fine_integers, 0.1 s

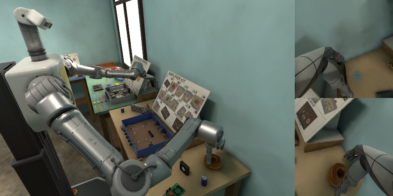R 682 -389 63, 0 0 -100, 87 50 0, 104, tips 9 -10 133, 25 112 135, 6 113 135, -11 113 131. L 695 342 129, -1 0 -100, -97 -24 1, 104, tips 9 10 133, 25 -112 135, 6 -113 135, -11 -113 131. Base. Camera 214 -849 684, 31 84 -44, 92 -38 -8
68150,-38913,6272,-15684,-27191,21,10370,875,-1008,13304,2484,11232,13489,647,11274,13531,-1136,11321,13131,69515,34194,12883,24649,-19313,-152,10370,876,997,13307,2491,-11243,13486,644,-11261,13530,-1139,-11326,13129,0,0,0

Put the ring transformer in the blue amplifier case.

68139,-38925,6270,-15796,-27112,27,10370,876,-993,13308,2491,11221,13493,655,11266,13535,-1140,11305,13136,70753,34361,8173,24905,-19166,33,10370,877,991,13309,2492,-11245,13485,644,-11258,13531,-1140,-11328,13127,1,-1,-2
